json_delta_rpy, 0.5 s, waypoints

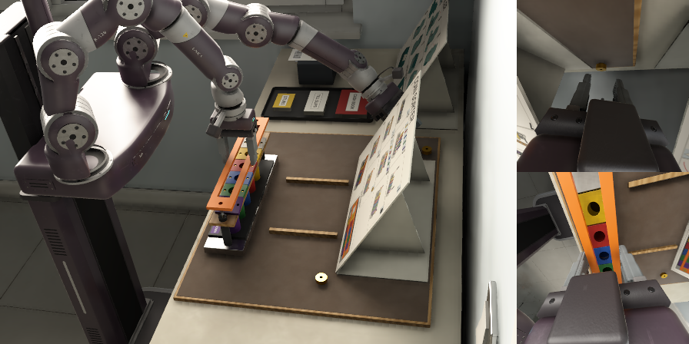R 345 7 157, 0 0 -100, 100 0 0, 57. L 722 274 71, 69 -27 -67, 43 90 8, 43. Base. Camera 804 -1190 1071, -26 75 -60, 96 24 -12

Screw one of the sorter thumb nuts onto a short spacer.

{"right": {"position": {"x": -0.5, "y": -0.3, "z": 0.5}, "grip": 0.52}, "left": {"position": {"x": 44.1, "y": -22.0, "z": -10.3}, "rotation": {"roll": -6.0, "pitch": -2.0, "yaw": 3.1}}, "base": {"forward": -0.1, "left": 0.0, "turn_left": 0.0}}
